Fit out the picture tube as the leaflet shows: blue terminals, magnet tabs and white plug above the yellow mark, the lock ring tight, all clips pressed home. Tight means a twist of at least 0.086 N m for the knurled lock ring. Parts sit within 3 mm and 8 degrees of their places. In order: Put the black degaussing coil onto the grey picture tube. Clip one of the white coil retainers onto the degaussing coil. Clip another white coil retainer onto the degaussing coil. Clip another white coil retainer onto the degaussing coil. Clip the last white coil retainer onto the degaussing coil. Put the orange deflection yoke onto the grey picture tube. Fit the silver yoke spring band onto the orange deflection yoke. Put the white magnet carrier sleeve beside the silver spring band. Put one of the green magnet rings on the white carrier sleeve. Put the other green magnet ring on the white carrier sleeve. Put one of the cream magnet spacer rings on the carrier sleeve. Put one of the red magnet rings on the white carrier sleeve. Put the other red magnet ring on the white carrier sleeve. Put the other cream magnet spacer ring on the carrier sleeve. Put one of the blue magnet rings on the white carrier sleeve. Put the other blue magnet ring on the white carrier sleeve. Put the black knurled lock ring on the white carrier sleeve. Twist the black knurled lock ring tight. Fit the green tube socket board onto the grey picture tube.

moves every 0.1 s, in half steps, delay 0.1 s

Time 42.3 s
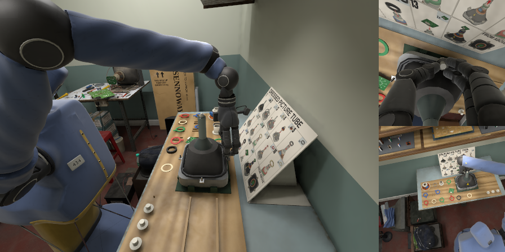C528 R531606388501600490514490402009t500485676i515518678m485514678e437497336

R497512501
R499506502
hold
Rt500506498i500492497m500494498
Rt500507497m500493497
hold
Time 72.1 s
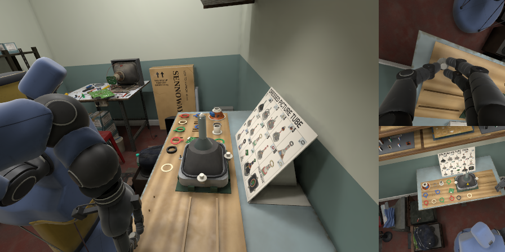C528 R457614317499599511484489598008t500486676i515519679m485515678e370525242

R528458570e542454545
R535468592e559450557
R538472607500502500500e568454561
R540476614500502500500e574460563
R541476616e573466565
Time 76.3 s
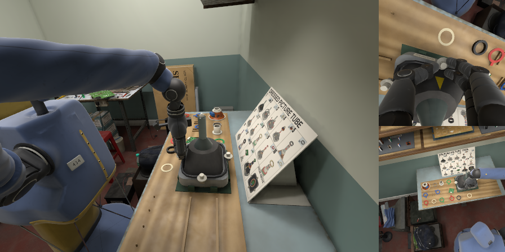C528 R486608392498599511486489598015t500481676i515519678m485518678e423503294

R498458504t500499500
R498452504e481480509
R498458504
R499470502
R499484502
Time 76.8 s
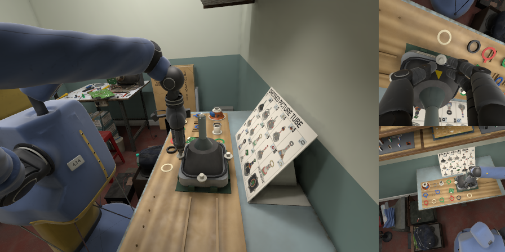C528 R486598393498599511486489598022t500477676i515521678m485521678e418499295

hold
hold
hold
B500500504
B500500516
B500500533
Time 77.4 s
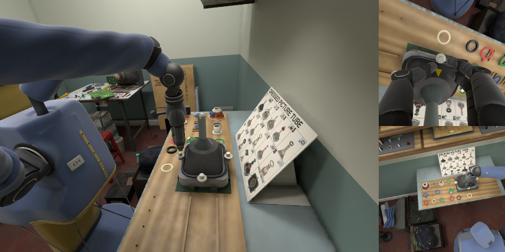C528 R486596393498599511486489598022t500477676i515521678m485521678e418498296

B500500549
B500500560
B500500566
B500500567
B500500562
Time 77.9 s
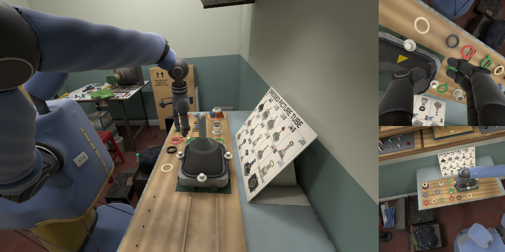C528 R488596421496599511468489594022t500477676i515521678m485521678e439498313

B500500551
B500500536
B500500518
hold
hold
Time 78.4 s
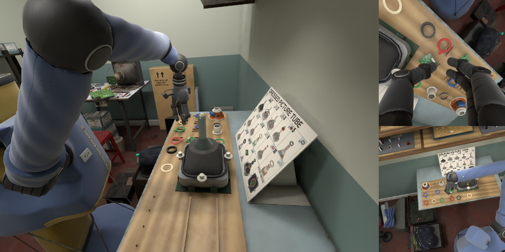C528 R486596445494599509454489588022t500477676i515521678m485522678e454498331

R497498501
hold
hold
R507500514t500493500i500507500m500507500
R520502530498500499500t500484500i500516500m500516500
R535504551496500498500t500478500i500523500m500523500
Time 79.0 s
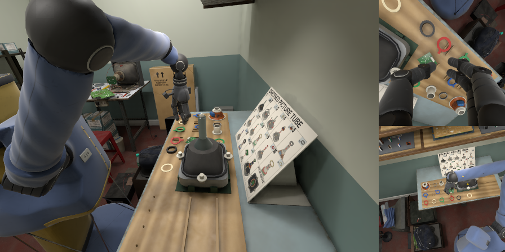C528 R487597447494599510454489588029t500473676i515525678m485525678e455498332

R548506567t500483500
R560508581497500497500e520500599
R567510590495500496500
R567510595496500494500
R569510595498500495500
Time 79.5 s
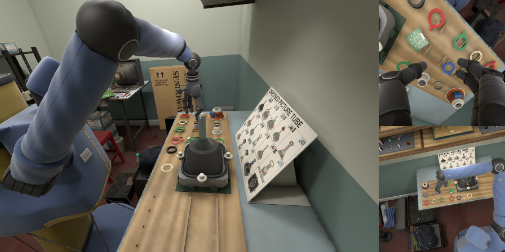C528 R502599466495600506454493588069t500453676i515545678m485545678e459498356

R570510592498500495500e511516621
R570510592496500494500
R569510595496500494500
R569512595498500495500
R568512593498500495500
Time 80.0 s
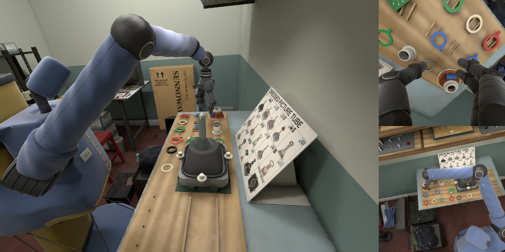C528 R521602490498600502453497588070t500453676i515545678m485545678e461502389

R566510588496500494500
R555514577
R542518561498500495500
R527520535
R511516515
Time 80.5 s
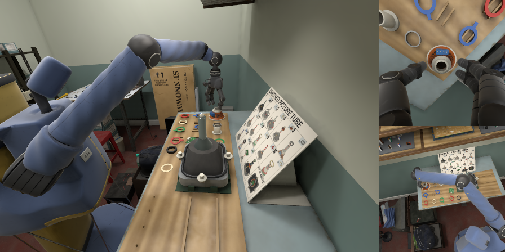C528 R536607509500600499453500588070t500453676i515545678m485545678e459515422

R502508501
hold
R498498499
hold
hold
hold
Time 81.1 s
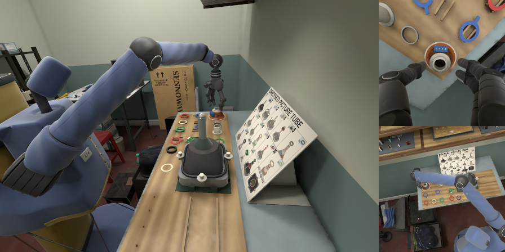C528 R537609510501600500453501588070t500453676i515545678m485545678e459517425

R502508496
R504522495500498500500
R504532495e513514495
R502532496
R499524497
R498516499
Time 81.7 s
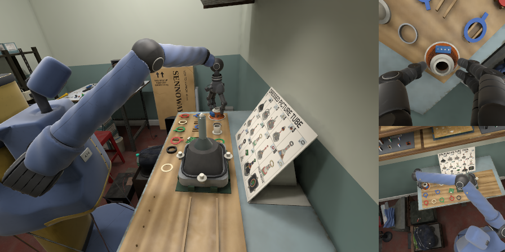C528 R538615509500600499453501588070t500453676i515545678m485545678e462519423

hold
hold
hold
hold
Rt500504500i500496500m500496500
Rt500505500i500495500m500495500
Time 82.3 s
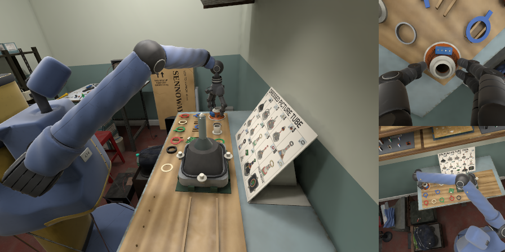C528 R538617509501600500453501588070t500453676i515545678m485545678e463520422

R497498501t500505500i500495500m500495500
Rt500505500i500495500m500495500
Rt500505500i500495500m500495500
Rt500505500i500495500m500495500
Rt500501500i500495500m500495500
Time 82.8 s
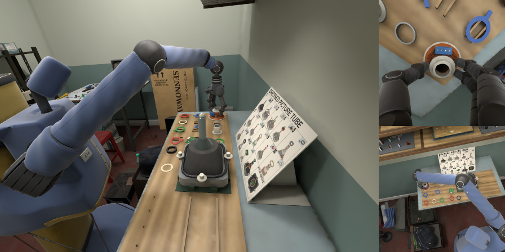C528 R538617509501600500453501588055t500460677i515538678m485538678e463520422

Rt500499500i500501500m500495500
Rt500504499i500498499m500498499
Rt500510498i500494499m500495499
Rt500515497i500490498m500492498
Rt500515497i500489498m500490498
Ri500489498m500489498
Rt500514497
hold
Ri500489498
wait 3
R497482501
R496462498
R492442492499502497500
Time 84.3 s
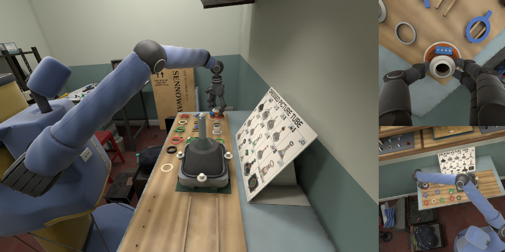C528 R538617509500600500452501588050t500463676i515536678m485535678e463519422

R487432479499504497500
R475430455499508497500
R464436431500512496500
R454442412500516496500
R447446403500518496500e496444379
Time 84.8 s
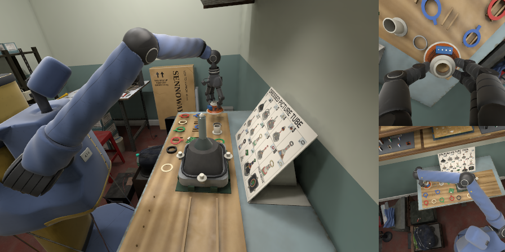C528 R534602501504600499457502590049t500464676i515536678m485535678e458508412

R444448399500520496500e489448379
R444446399500520496500e483452383
R446448400500518496500e461444395
R446448400500518496500e448442401
R443448401500520496500e452454400
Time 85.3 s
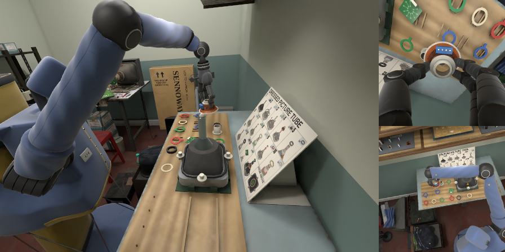C528 R521589475510600499473503596049t500464676i515536678m485535678e454493379

R443448401500520496500e460466397
R446448400500520496500e459472399
R446448400502520496500e455476399
R446448400502520496500e452480402
R445448402500518496500e448482405
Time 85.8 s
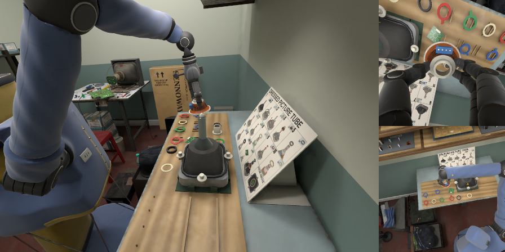C528 R506576448515599499491502600049t500464676i515536678m485535678e441483350

R445448402500518496500e445486408
R449452403500518496500e445490408
R454458401500516496500e446496411
R460462403500512496500e447500413
R467468406499508497500e449506419
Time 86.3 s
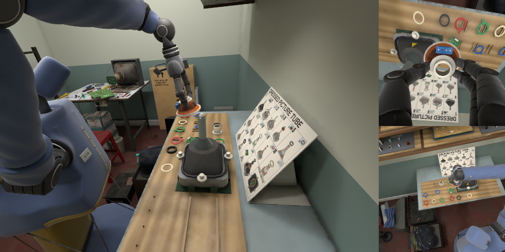C528 R493564421521598498507500600049t500464676i515536678m485535678e426480324

R472472411499506497500e449506425
R477480415499504497500e433498438
R482484423499502497500e433494448
R486486445e455500462
R493490465498502499500e480504475
